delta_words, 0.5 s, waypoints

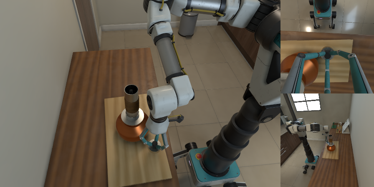R 62 740 356, 0 100 0, -37 0 -93, 17, tips 0 -14 199, 14 8 199, -14 8 199. Base. Camera 822, 0 76 65, 100 0 0

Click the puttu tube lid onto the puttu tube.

R left 11 up 206 away 12 tipaway 0 close 15t500513496i482488492m518491493
